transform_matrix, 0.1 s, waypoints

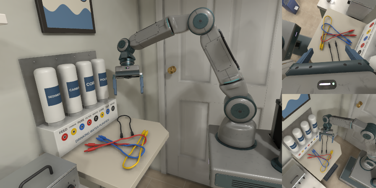R 527 78 207, -18 46 -87, 93 37 1, 110. Base. Camera 215 768 424, 33 -90 -29, -94 -33 -6
matrix: -0.323 0.930 -0.178 0.527 0.806 0.369 0.463 0.078 0.496 0.006 -0.868 0.207; gripper: 0.110
base: 0.000 0.000 0.000

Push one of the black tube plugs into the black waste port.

matrix: -0.308 0.935 -0.177 0.527 0.809 0.355 0.468 0.078 0.500 0.001 -0.866 0.176
base: 0.000 0.000 0.001
